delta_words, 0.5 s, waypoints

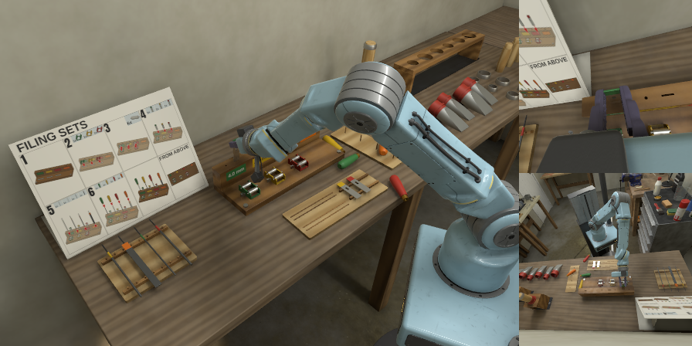R -74 672 947, -57 50 65, 76 1 65, 19. Camera 819, -1 63 77, 100 1 0

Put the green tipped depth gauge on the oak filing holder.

R down 24 tipaway 0 close 19
